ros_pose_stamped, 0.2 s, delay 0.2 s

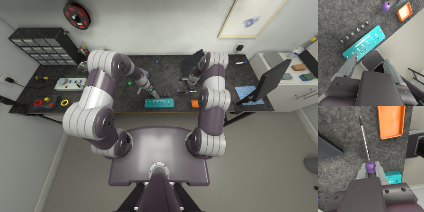R 519 -238 91, 0 8 -100, -100 0 0, 26. L 417 39 197, 0 -38 -93, -72 -65 26, 80. Base. Head 0 64. Camera 5 -1 859, 43 0 -90, 0 -100 0
right_pose: {position: {x: 0.5185, y: -0.2377, z: 0.0909}, orientation: {x: -0.706, y: 0.707, z: 0.030, w: 0.027}}
right_gripper: {position: 0.0264}
left_pose: {position: {x: 0.4172, y: 0.0389, z: 0.1969}, orientation: {x: 0.904, y: -0.381, z: 0.075, w: 0.176}}
left_gripper: {position: 0.0801}
base: {forward: 0.0000, left: 0.0000, turn_left: 0.000}
head: {pan: 0.000, tilt: 1.119}

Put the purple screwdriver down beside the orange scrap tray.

right_pose: {position: {x: 0.5220, y: -0.2420, z: 0.0384}, orientation: {x: -0.707, y: 0.707, z: 0.017, w: 0.023}}
right_gripper: {position: 0.0167}
left_pose: {position: {x: 0.4253, y: 0.0162, z: 0.1605}, orientation: {x: 0.819, y: -0.567, z: 0.051, w: 0.072}}
left_gripper: {position: 0.0891}
base: {forward: 0.0002, left: 0.0000, turn_left: 0.000}
